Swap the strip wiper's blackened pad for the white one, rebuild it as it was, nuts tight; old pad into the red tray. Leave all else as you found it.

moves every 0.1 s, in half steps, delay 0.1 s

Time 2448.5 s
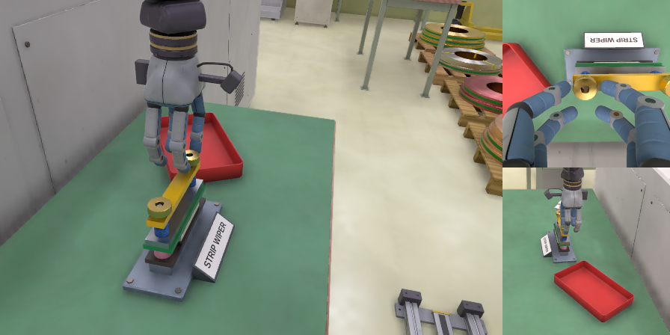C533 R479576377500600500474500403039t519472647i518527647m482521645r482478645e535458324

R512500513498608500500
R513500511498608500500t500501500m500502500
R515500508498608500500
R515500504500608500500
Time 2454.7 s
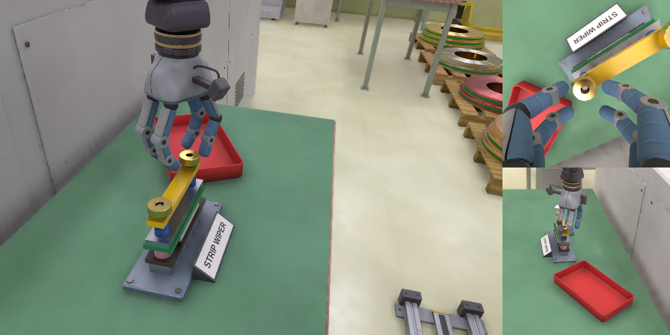C533 R481576379500600500421500439040t519471647i518528647m482526646r482474646e536458326

R517500506500616500500
R517500504498616500500
R516500500498616500500
R518502496498616498500
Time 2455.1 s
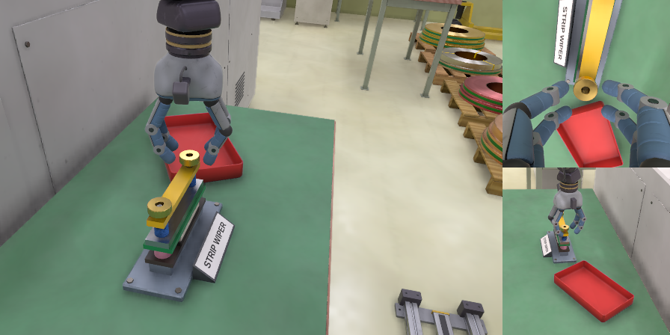C533 R484576380500600500401499516040t519471647i518528647m482528647r482472647e538457326

R517500492498616498500
R515500490500616500500
R511500489500616500500
R508500485500616500500
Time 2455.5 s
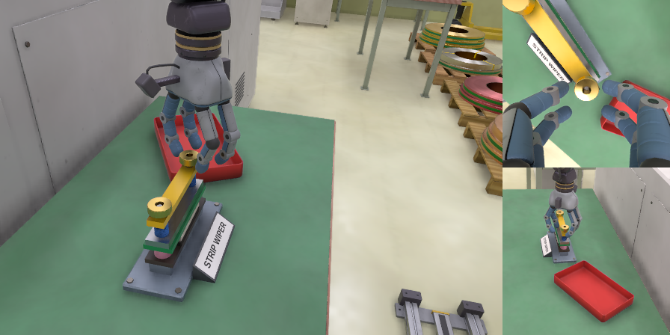C533 R487576378500600500444500583040t519471647i518528647m482528647r482472647e539456324

R506500483498616500500
R502500482498616500500
R498502482498616500500
R496500482500616500500
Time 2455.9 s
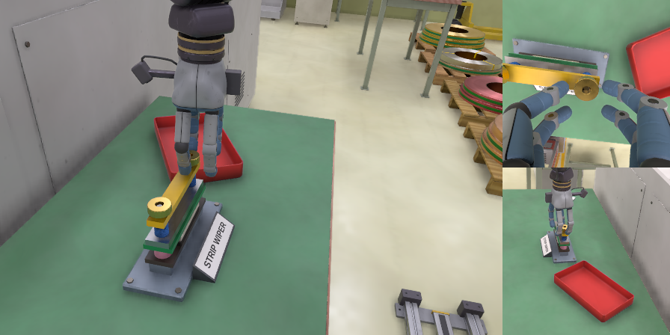C533 R487576375500600500521500598040t519471647i518528647m482528647r482472647e540455322

R492498485500616500500
R488500487498616500500
R487502489498616500500
R485500492498616498500
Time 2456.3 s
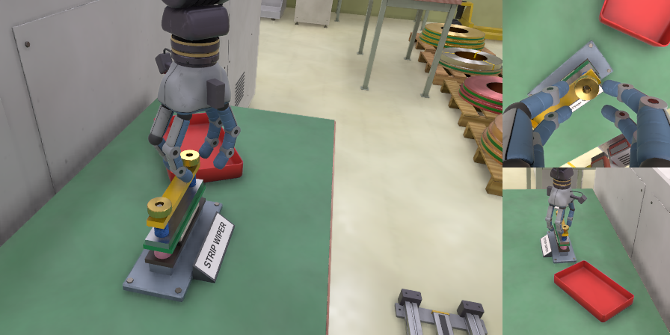C533 R486576372500600500586500552040t519471647i518528647m482528647r482472647e540455321

R483500494498616498500
R482500498500616500500
R482500502500616500500
R484500504500608500500
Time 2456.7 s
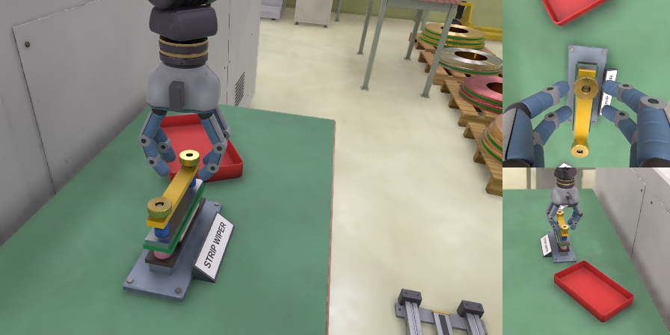C533 R482576371500600500596500473040t519471647i518528647m482528647r482472647e538456321

R491500505498570500500
R496500502500530500500
R500500500500506500500
hold
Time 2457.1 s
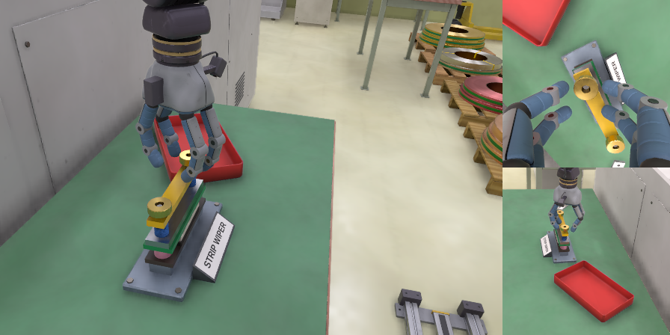C533 R481576372500600500583500444040t519471647i518528647m482528647r482472647e537456321

R500500500t500502500i500498500m500498500r500502500
Rt500506500i500495500m500495500r500505500
Rm500495500
Rt500505500i500495500m500495500r500505500
Rt500505500i500495500m500495500r500505500
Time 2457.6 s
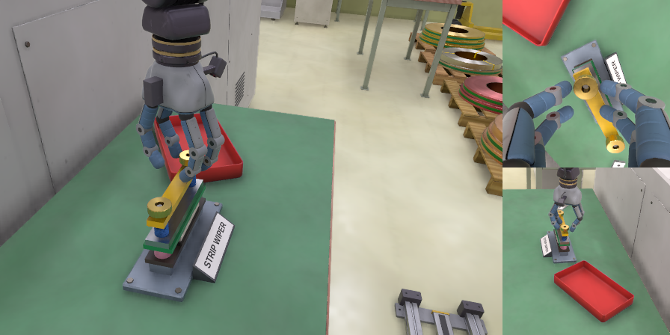C533 R481576372500600500583500445031t519477647i518524647m482524647r482476647e537456322

Rt500505500i500495500m500495500r500505500
Rt500503499i500496499m500496499r500503499
Rt500507497i500490497m500491497r500508497
Rt500511496i500484494m500487495r500513495
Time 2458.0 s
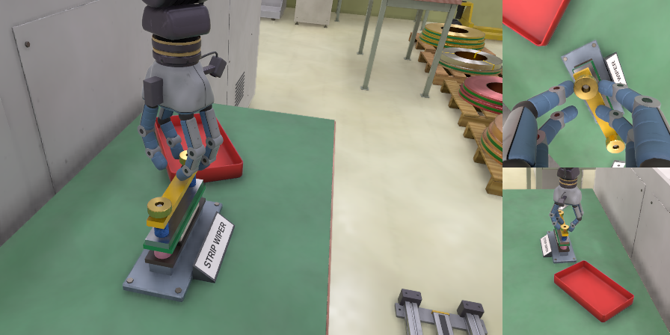C533 R481576372500600500583500445026t519479647i518522647m482519646r482481646e537456321

Rt500511496i500484494m500487495r500513495
R500500500500498500500t500513496i500482494m500490497r500510497
R502500500500490500500
R504500498500480500500m500497499
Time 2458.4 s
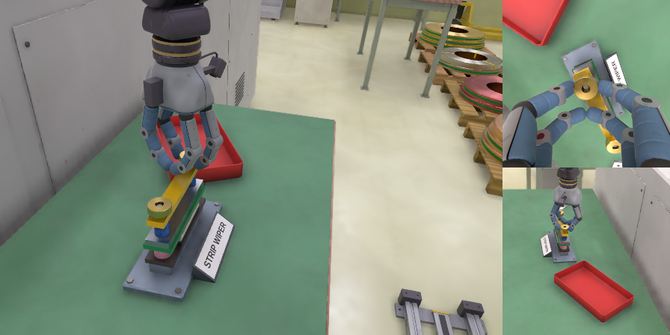C533 R481576372500600500584500446024t519480646i518520646m482507642r482493642e537456322

R506500497500460500500t500511496i500484494m500499499r500501499
R510500497500438500500t499510497i500487496m500501501r500499501
R514500498500412500500t499508497i500489497m500503501r500497501
R516500498502394500500i500490498m500504502r500496502
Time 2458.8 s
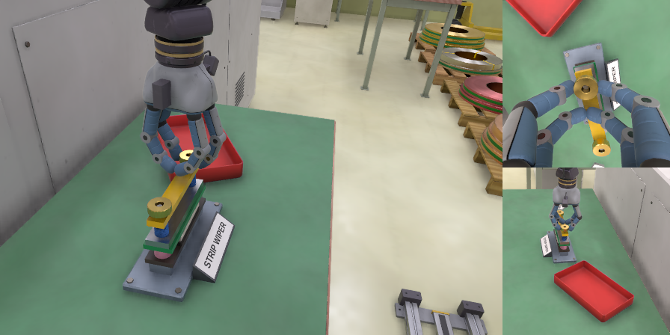C533 R482576371500600500597500476024t519480647i518520646m482507643r482492643e538455321

R516500500502384500500t499507498i500491497m500504501
R517498504500382500500r500497501
R515500510500382500500
R514500515500382502500r500499500
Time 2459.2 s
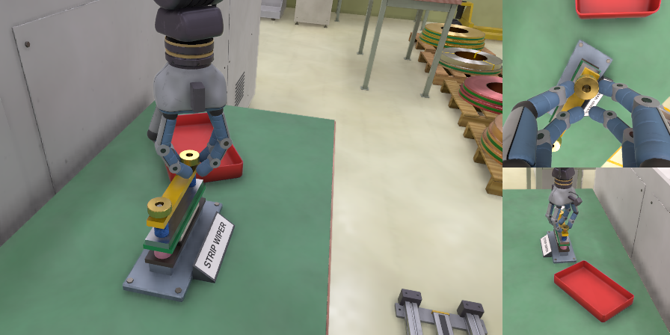C533 R486576372500600500585500553025t519480647i518521647m482511644r482489644e539455321

R510500515502380502500i500489497r500501500
R506500517502380500500t500508497i500488496m500498499r500502499
R504500516502380500500
R500500518500382500500
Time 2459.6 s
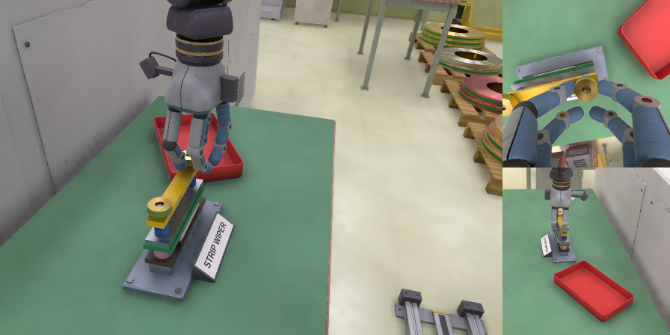C533 R487576375500600500528500596025t519480647i518521647m482511644r482489644e540455322

R500498516500382500500
R494500517500382500500t499507498
R492500515502380500500t499509497i500487496m500499500r500502500
R489500513502380500500t499510497i500485495m500497499r500503499
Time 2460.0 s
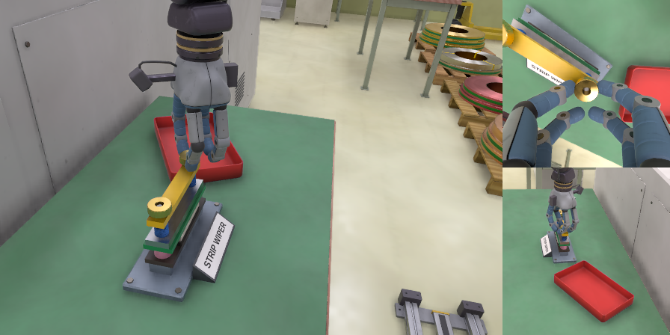C533 R487576378500600500440500580024t519480647i518521646m482510643r482490643e539456325

R485498510502382500500
R483500508500382500500t499509497i500487496m500499500r500501500
R482500504500380500500t499508497i501489497m500502501r500498501
R482500498500380502500t499507497i501490497m500503501r500497501
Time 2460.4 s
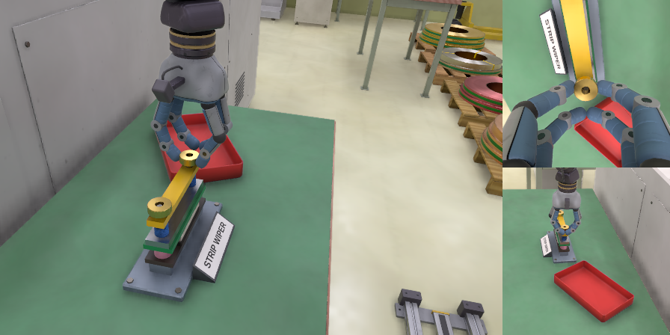C533 R484576380500600500401500511024t519480647i518520646m482508643r482492643e537458326

R482498498502382502500t499506498i501492498m500504501r500496501
R483500494502382500500t499505499i501494499m500505502r500495502
R485500490502380500500t499507498i501492498m500502501r500498501
R488500485500380500500t499510497i501489496m500498499r500502499
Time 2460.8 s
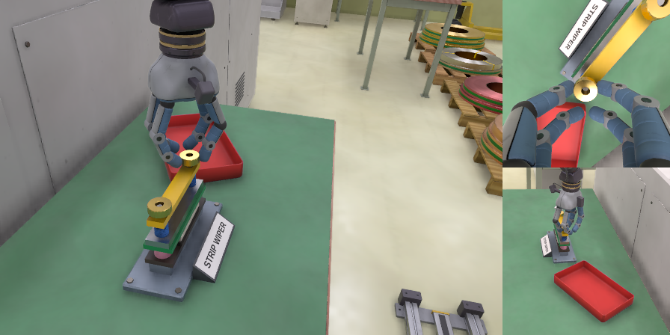C533 R480576379500600500425500434025t519479647i518521647m482512644r482488644e535458325

R492500483500382502500t500509497i501488496
R492500483500382502500i501489496
R498500482502382500500i501489497m500499500
R500500482502384500500
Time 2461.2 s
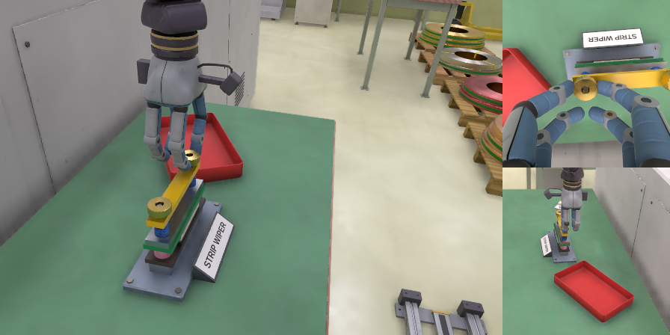C533 R479576376500600500498500400024t520479647i518520646m482510643r482490643e535458324

R502500484500404500500t499507498i501492498m500502501r500498501
R505500489500428500500i501492498
R501500494500460500500t498508497i501491497m500501500
Ri501491497
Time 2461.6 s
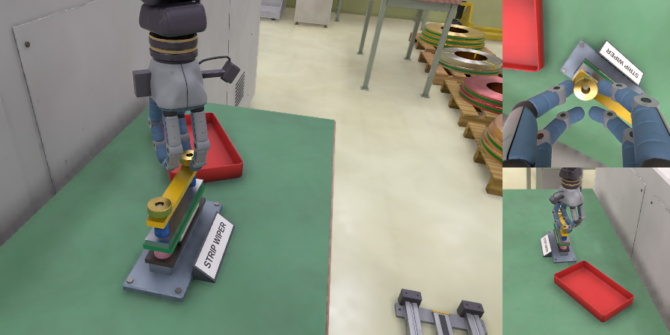C533 R479576374500600500552500415025t519479647i518520647m482511644r482489644e536457323

hold
Ri501490497m500499500r500501500
Rt500507498i501492498
R500498500500506500500t500502499i500497499
R498498500500514500500t500499500i500501500m500501500r500499500
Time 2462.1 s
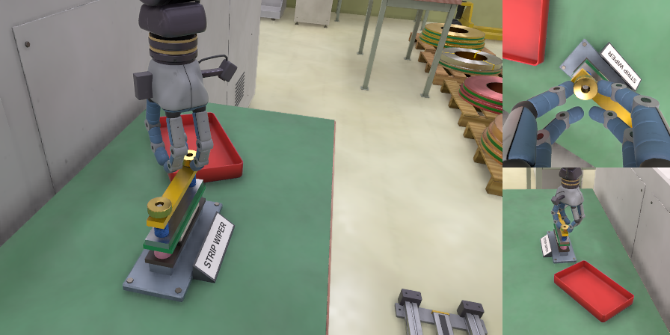C533 R480576373500600500557500418025t518479647i518520647m482510644r482489644e536457322

R498500502500528500500r500498500
R497500506500544500500i500501500m500502500
R497500510500570500500t500499500i500501500m500502500r500498500
R498500514498592500500t500497500i500503500m500504500r500496500
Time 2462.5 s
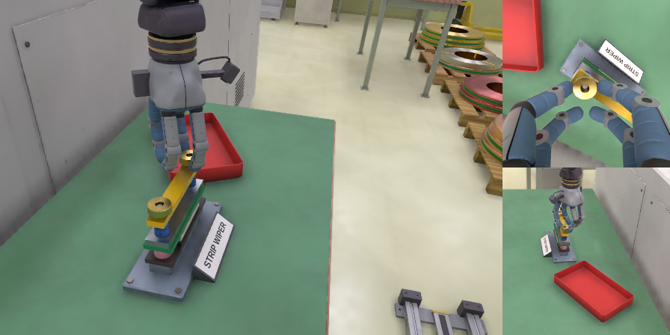C533 R479576374500600500536500407028t518477647i518522647m482512644r482488644e535457323

R500500516498604500500t500493499i500507499m500511501r500489501
R502500516500606500500i500506500m500513502r500487502
R504500516500606500500t500497500m500512503r500489502
R508502515500606500500
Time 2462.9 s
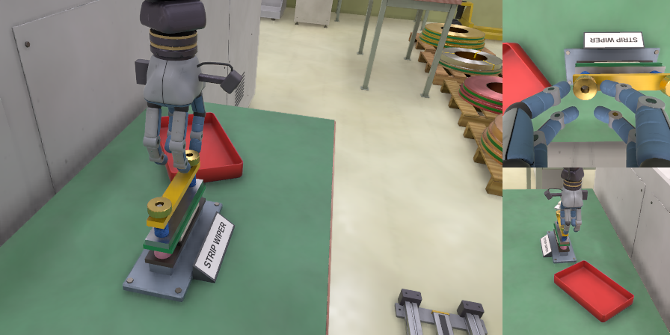C533 R479576377500600500466500406040t518471646i518527646m482522645r482477645e535458325

R512502513498606500500t500501500m500504501r500496501
R513500511498606500500t500501500
R513500509500606500500
R515500504500606498500m500501500
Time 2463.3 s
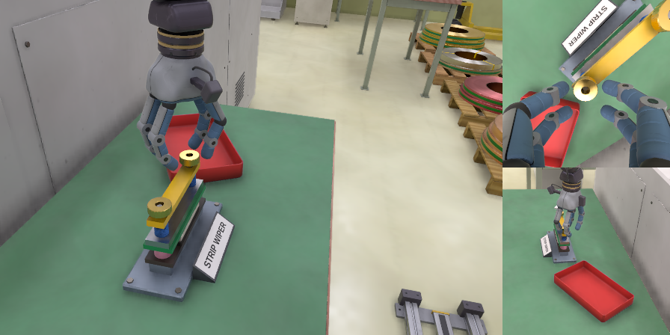C533 R481576380500600500411500454040t518472647i518528647m482527646r482472646e536458326

R516500502498606500500
R516500500498608500500
R516500496500608500500
R513500492500606498500
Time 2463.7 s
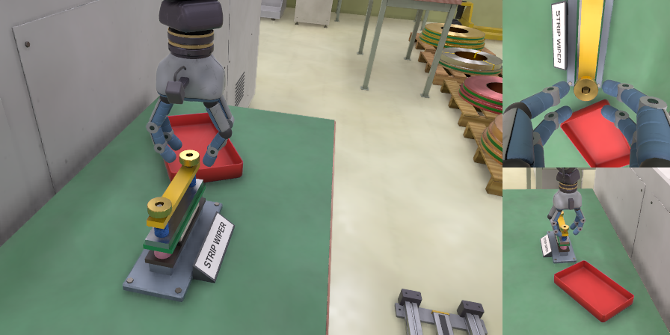C533 R484576380500600500404500527040t518472647i518528647m482528646r482472647e538457325

R513500490500606500500
R511500491498600500500
R507500493498566500500
hold
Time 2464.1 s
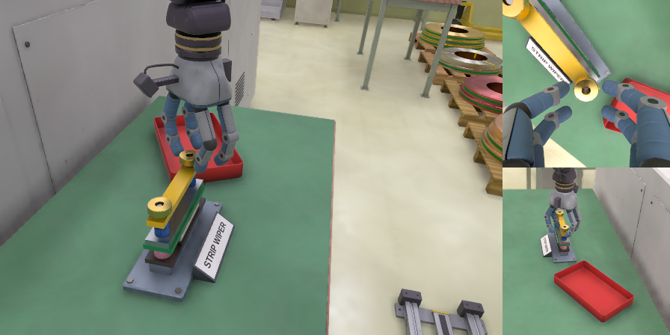C533 R487576378500600500444500583040t518472647i518528647m482528646r482472647e540456324

R500500500500504500500
hold
R500500500t500502500i500498500m500499500r500502500
Rt500505500i500495500m500495500r500505500
Rt500505500
